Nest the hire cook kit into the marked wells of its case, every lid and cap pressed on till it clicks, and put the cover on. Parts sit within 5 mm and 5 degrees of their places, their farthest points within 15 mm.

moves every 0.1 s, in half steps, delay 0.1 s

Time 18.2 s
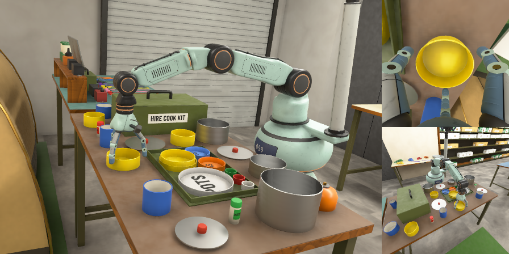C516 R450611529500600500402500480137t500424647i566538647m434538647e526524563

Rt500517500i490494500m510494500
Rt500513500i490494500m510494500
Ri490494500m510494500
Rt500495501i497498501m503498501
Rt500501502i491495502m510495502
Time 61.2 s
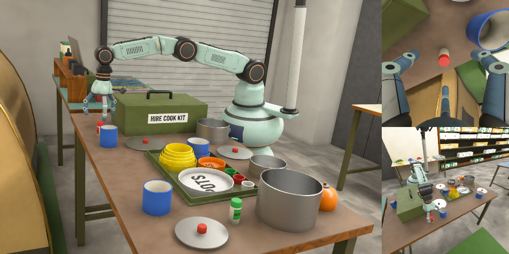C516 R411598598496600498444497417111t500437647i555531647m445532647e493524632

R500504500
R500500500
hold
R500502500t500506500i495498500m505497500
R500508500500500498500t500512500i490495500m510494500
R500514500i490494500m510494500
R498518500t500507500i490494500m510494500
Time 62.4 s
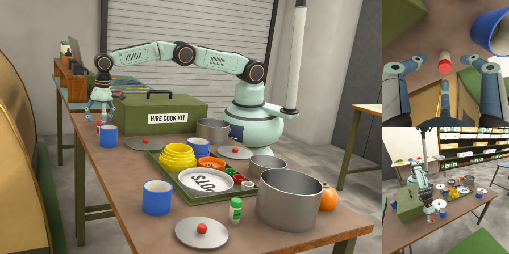C516 R411605598497600498444497417067t500453647i534519647m467519647e492529632

R500510498t500512500i496498500m504498500
Rt500503499i493496499m507496499
Rt500504500i498499500m501499500
Rt500502500
Rt500506500i495497500m505497500
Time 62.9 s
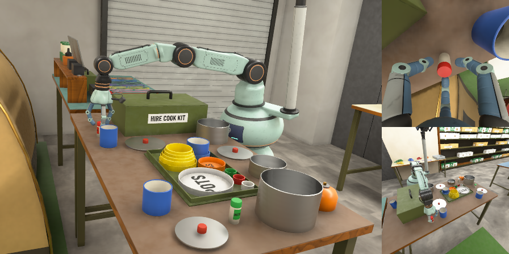C516 R411607598497600498444497417048t500466647i526515647m473515647e492530632

Rt500513500i490494500m510494500
Rt500513500i489494500m511494500
Rt500512500i493496500m509495500
Rt500501500i495497500m501500500
Rt500503498i496497498m505497497
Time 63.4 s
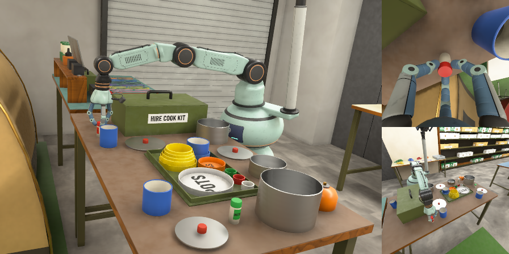C516 R411607598497600498444497417027t500479648i518511648m482511648e492530632

Rt500508496i491494495m510493495
Rt500512495i488493493m514492493
R500498500t500509496i490495495m511493495
R500486500
R500470500
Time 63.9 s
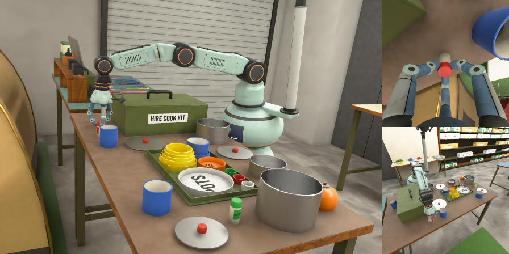C516 R411606598497600498444497417025t500479647i516510647m482510647e492529632

R502448502
R508430501
R526418496
R545420491
R569434487
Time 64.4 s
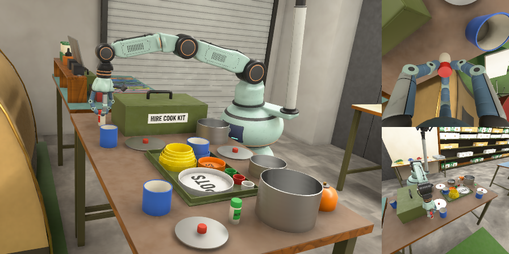C516 R415589598497600498444497417025t500479647i516510647m482510647e497511632

R587456484t500510496i489493494m513493493
R597476484i489492494m514492493
R601490485t500512495i487491493m515492492
R602498491
R601500500i487492493
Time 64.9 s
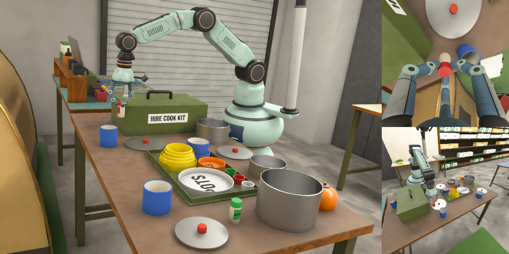C516 R439581593496600498444496417024t500479647i516509647m482510647e514484632

R603500507
R602500514
R599500520
R597500525
R598502530
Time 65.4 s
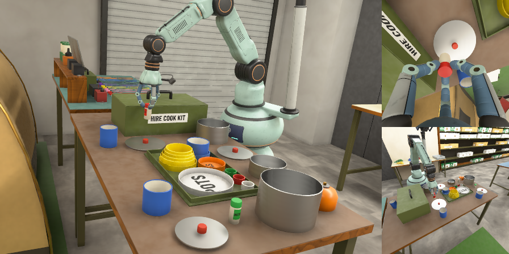C516 R467581597496600498444496417024t500479647i516509647m482510646e531468636

R597502533
R593500535
R591500538
R580500533
R565500528
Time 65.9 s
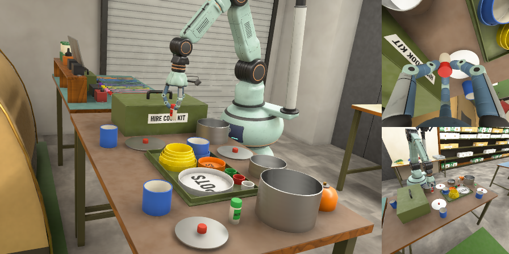C516 R493582606496600498444496418024t500479647i516509647m482510646e547458644

R546500521
R527500514
R513500506
hold
Rm514491493
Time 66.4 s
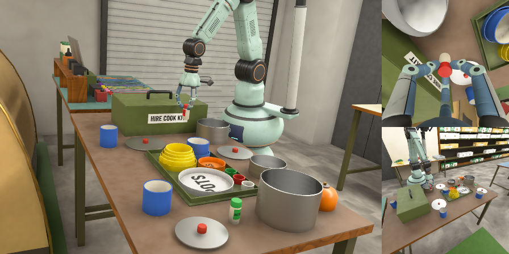C516 R503582610497600498444497418024t500479647i516509647m482510646e551456647

hold
hold
B500501500
B501504500
B502508500
B503511500
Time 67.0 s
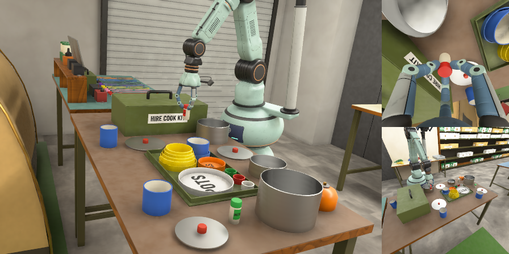C516 R503582609497600498444497417024t500479647i516509646m482510646e552456646

B504514500
B505516500
Rt500510496i489493494m512493494 B506519500
Rt500508497i491494496m510494496 B506522499
B507525499
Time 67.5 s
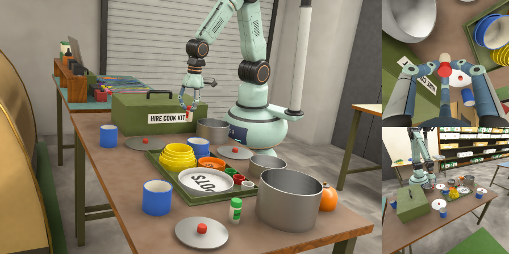C516 R507582601497600498444497418024t500479647i517509647m482510646e556456637

Ri491494495 B507526500
Rm510494495 B508528500
B509531500
B509533500
B509534500
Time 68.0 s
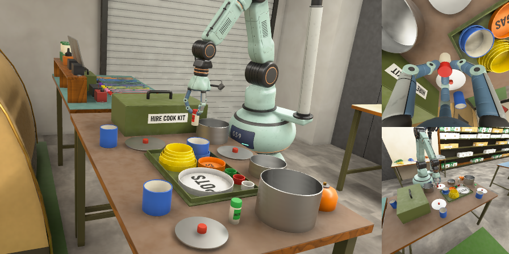C516 R514582586497600498443497418025t500479647i517509646m482510647e564456622

B510535500
B511536499
B511537499
B510538500
B510539500
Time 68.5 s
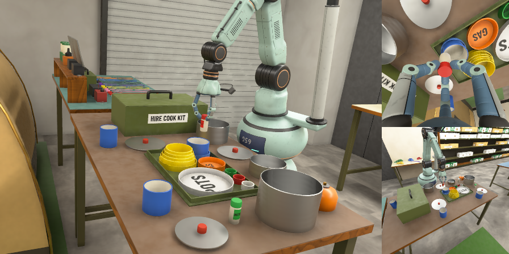C516 R523582568497600498443497418025t500479647i517509646m482510647e573456603

B511539500
B511539500
B511538499
B511537499
B511537500
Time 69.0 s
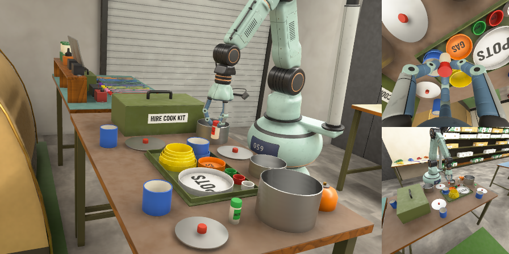C516 R533582548497600498443497418025t500479647i517509646m482510647e583456583

B510536500
B510535500
B509533500
B508531500
B508530499
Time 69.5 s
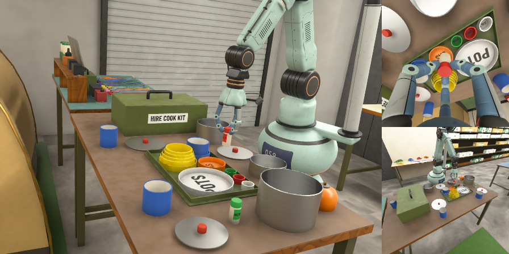C516 R542582530497600498443497418025t500479647i517509646m482510647e592456565

B508528499
B507525500
B507523500
B506520500
B505517500
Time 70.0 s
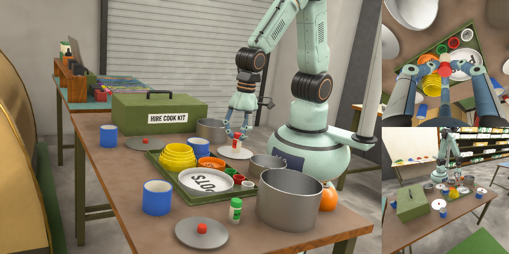C516 R549582517497600498443497418025t500479647i517509646m482510647e598456553

B504514500
B503512500
B502509500
B502506500
hold
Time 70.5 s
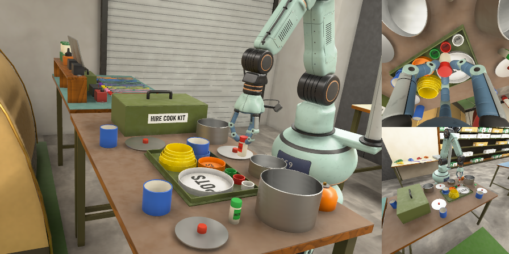C516 R552582510497600498443497418025t500479647i517509646m482510647e601456547

hold
hold
hold
hold
R500512500
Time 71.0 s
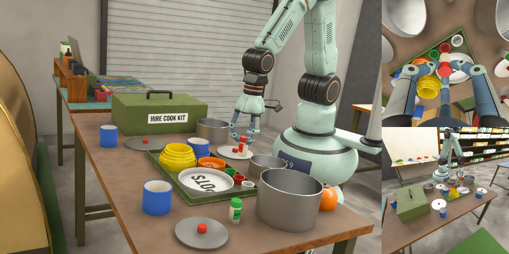C516 R552582510497600498443497418025t500479647i517509646m482510647e601456547

R502526500
R502542500502500502500
R502554500
R502562500
R502562502t500509496i490494495m511495495
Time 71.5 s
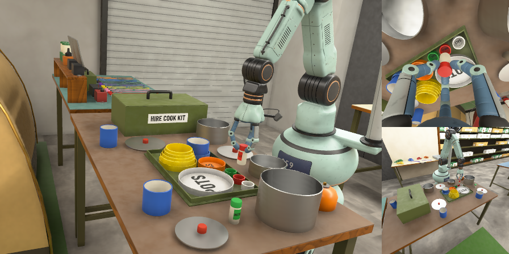C516 R552592510496600499443497418025t500479647i517509646m482510647e593460541

R502554502t500510495i488494494m513494494
R500544500t500511495i487493493m514493493
R500530500t500512495i486492493m514492493
R500516500t500508497i491494495m510494495
R500508500500498500500
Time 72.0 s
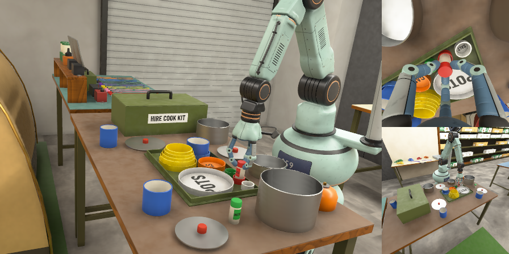C516 R553605510496600499443497418024t500480646i517510646m483510647e587465535

hold
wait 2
R500498500t500504499i495497498m505497498
Rt500499500i499500500m501500500
R500498500t500498500i502501500m498501500
R500496500t500496500i504502500m497502500
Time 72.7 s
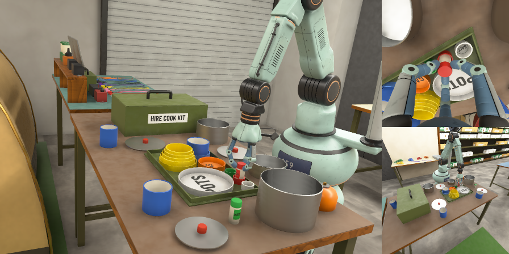C516 R553605510496600499444498417027t500478647i518510647m482511647e586466535

R500484500t500490500i509506500m491505500
R499470496i509506500m491505500
R497450480500496500500
R493440459500492500500
R489448431502488500500
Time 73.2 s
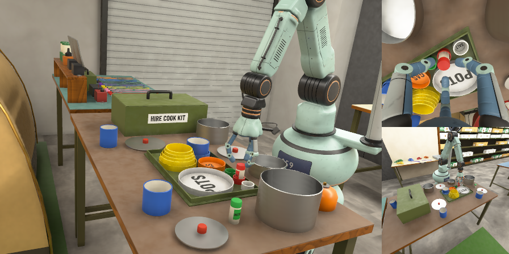C516 R552596507496600499446497416048t500468647i527516647m472516647e592461538

R485466407502484498500
R481482396500480498500
R480494394500478498500
R482502393500480498500
R482506393498480498500
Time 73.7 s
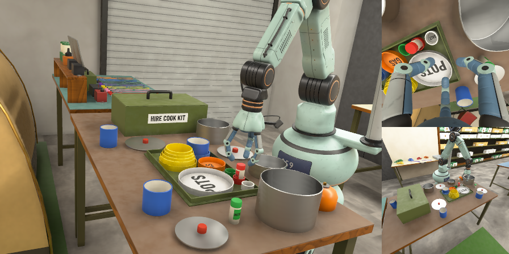C516 R548589481498600500461499408050t500467647i528516647m472516647e589468526

R480512394498480498500
R481516398498480498500
R483526412498482498500
R489532431498486500500
R493532459498492500500
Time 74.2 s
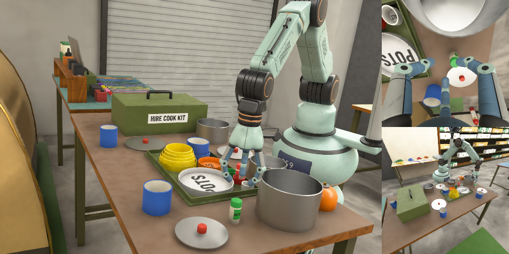C516 R543594454500600500478500402050t500467647i528517647m472516647e583483511

R497524484
R499514496
hold
hold
hold
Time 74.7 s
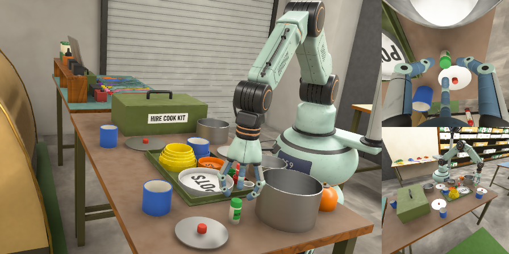C516 R542599450500600499480499402050t500467647i528517647m471516647e582486509

R498518502
R496536503500502500500
R496538501
R498530500
R500518500
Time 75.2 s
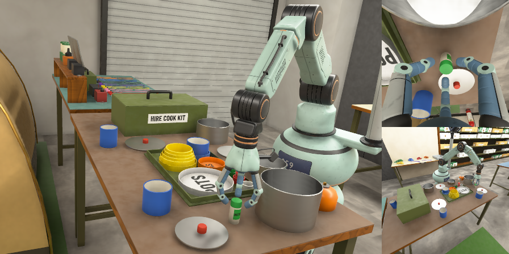C516 R542606450500600499479499402050t500467647i528517647m471516647e580490507

hold
hold
Rt500507500i495497500m506497500
Rt500513500i490494500m511494500
Rt500513500i490494500m511494500
Rt500506500i489494500m510494500
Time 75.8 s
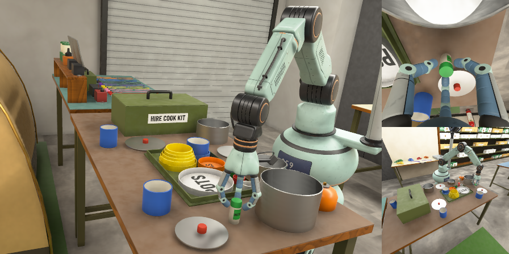C516 R542607450500600499479499402030t500479647i520512647m480512647e580490507

Rt500506500i495497500m506497500
Rt500504498i497498498m504498497
Rt500508496i492495495m509495494
Rt500512494i486492492m514492492
R500498500m514491493
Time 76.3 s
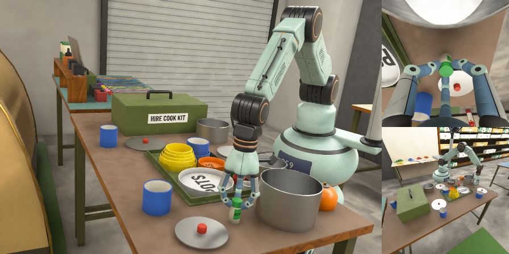C516 R542607450500600499479499402024t500481647i518511647m482510646e580490507

R500486500
R500472502m514492493
R502456510500498502500
R502448522500494500500
R503454552500488500500
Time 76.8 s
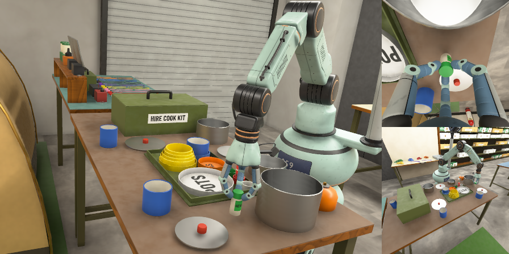C516 R542598453499600499481499402024t500482647i518511646m482510646e583484511

R503466581500484500500
R505472594502480500500
R506474598502480500500
R506476600500480500500
R506476600502478498500
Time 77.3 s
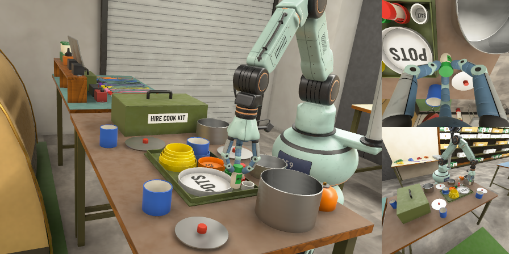C516 R543590478499600498499498400024t500482647i518511646m482510646e587469526

R506476598502478498500
R504476599502480500500
R506476598502480500500
R506480600502478500500
R506492598502480500500
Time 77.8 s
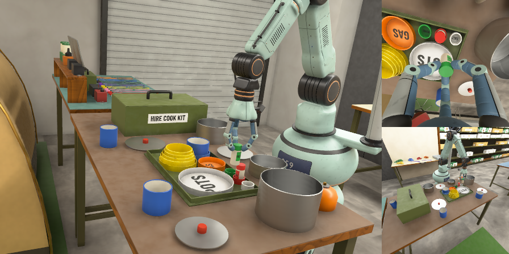C516 R545584505499600498519499402024t500482647i518511646m482510646e594459542

R505508594502480500500
R503532570502484500500
R503550542502492500500
R501550520502496500500
R499538506
